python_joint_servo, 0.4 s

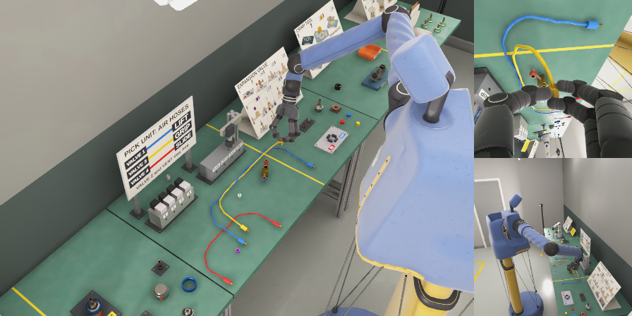R joints 76 88 -105 106 -52 20 -44, 511 -550 144, 3 50 -86, -88 42 21, 0, tips 0 -13 159, 15 14 161, -15 1 155. Torso joints 908. Camera 312 1094 1699, 17 -68 -71, -97 -24 0
arm.servo_j([1.323, 1.528, -1.825, 1.856, -0.905, 0.343, -0.766])
arm.gripper.move(0.000)
arm.move_thumb(0.000, -0.013, 0.159)
arm.move_index(0.015, 0.014, 0.161)
arm.move_middle(-0.015, 0.001, 0.155)
torso.move(0.908)

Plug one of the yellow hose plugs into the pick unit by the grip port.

arm.servo_j([1.260, 1.588, -1.824, 1.950, -0.637, 0.156, -0.283])
arm.move_thumb(0.000, 0.004, 0.149)
arm.move_index(0.015, -0.006, 0.150)
arm.move_middle(-0.015, -0.003, 0.154)
